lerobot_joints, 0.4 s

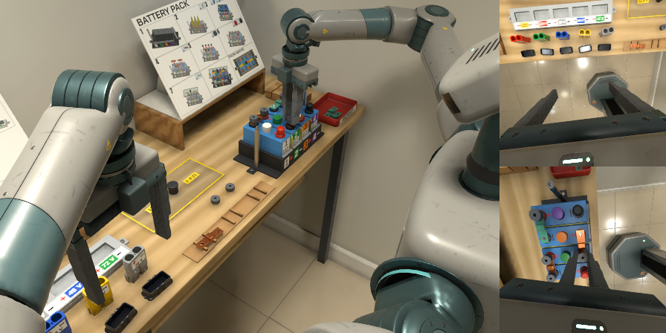R joints 108 65 -101 108 -81 93 -28, 544 -407 134, 0 0 -100, -95 32 0, 23. L joints 124 56 -92 119 -60 103 -113, 451 287 291, 0 0 -100, 0 -100 0, 128. Torso joints 617. Base. Camera 81 565 803, 41 -67 -62, -85 -53 0
{"right_j1.pos": 108.3, "right_j2.pos": 64.7, "right_j3.pos": -101.2, "right_j4.pos": 108.4, "right_j5.pos": -80.9, "right_j6.pos": 92.6, "right_j7.pos": -28.4, "right_grip.pos": 18, "left_j1.pos": 124.2, "left_j2.pos": 55.7, "left_j3.pos": -92.3, "left_j4.pos": 119.4, "left_j5.pos": -60.2, "left_j6.pos": 102.5, "left_j7.pos": -113.2, "left_grip.pos": 100, "t1.pos": 617.4, "forward.pos": 0.0, "left.pos": 0.0, "turn_left.pos": 0.0}

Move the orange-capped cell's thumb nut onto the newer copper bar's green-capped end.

{"right_j1.pos": 109.2, "right_j2.pos": 64.6, "right_j3.pos": -102.6, "right_j4.pos": 108.7, "right_j5.pos": -80.9, "right_j6.pos": 92.0, "right_j7.pos": 30.3, "right_grip.pos": 0, "left_j1.pos": 124.2, "left_j2.pos": 55.7, "left_j3.pos": -92.3, "left_j4.pos": 119.4, "left_j5.pos": -60.1, "left_j6.pos": 102.5, "left_j7.pos": -113.2, "left_grip.pos": 100, "t1.pos": 617.0, "forward.pos": 0.0, "left.pos": -0.2, "turn_left.pos": 0.0}
